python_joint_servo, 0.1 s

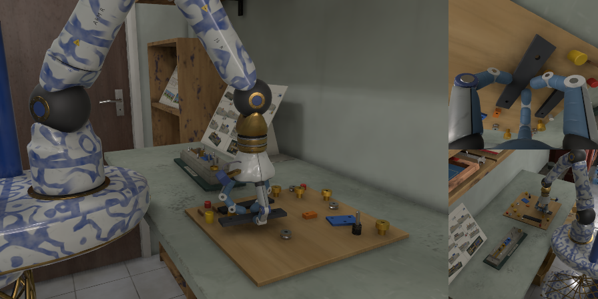R joints 47 30 20 123 -14 30 -100, 395 -179 31, 3 4 -100, 12 99 4, 27, tips 0 -28 133, 15 12 130, -10 12 131. Torso joints 588. Base. Camera 39 -784 351, 42 87 -24, 90 -44 -1
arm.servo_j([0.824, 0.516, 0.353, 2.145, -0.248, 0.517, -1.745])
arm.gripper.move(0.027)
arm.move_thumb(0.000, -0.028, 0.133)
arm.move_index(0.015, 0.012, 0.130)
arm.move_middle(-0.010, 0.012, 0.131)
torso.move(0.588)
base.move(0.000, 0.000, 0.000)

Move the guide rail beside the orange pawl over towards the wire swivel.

arm.servo_j([0.811, 0.548, 0.330, 2.154, -0.270, 0.480, -1.733])
arm.gripper.move(0.012)
arm.move_thumb(0.000, -0.018, 0.128)
arm.move_index(0.013, 0.007, 0.127)
arm.move_middle(-0.006, 0.003, 0.125)
